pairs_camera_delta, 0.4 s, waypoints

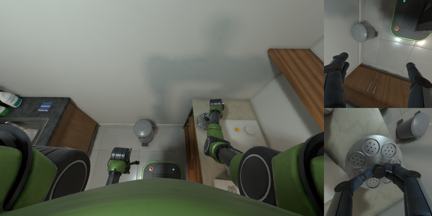R 401 98 1006, -17 41 90, -87 -48 6, 24, tips 0 -21 145, 12 20 146, -12 21 146. L -228 362 794, -8 23 97, 4 97 -23, 126, tips 0 75 145, 12 -74 147, -12 -74 147. Base. Camera 1821, 0 -50 -87

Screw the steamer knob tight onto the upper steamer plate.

R: position x=-2 y=+4 z=+3 rotation rx=+0.0 ry=+26.8 rz=+47.5 grip=-19 thumb thumb_x=+0 thumb_y=+27 thumb_z=-13 index index_x=+0 index_y=-21 index_z=-8 middle middle_x=+0 middle_y=-21 middle_z=-8 | L: position x=+0 y=+0 z=+0 index index_x=+0 index_y=+0 index_z=+0 middle middle_x=+0 middle_y=+0 middle_z=+0 | base forward=+0 left=+0 turn_left=+0.0
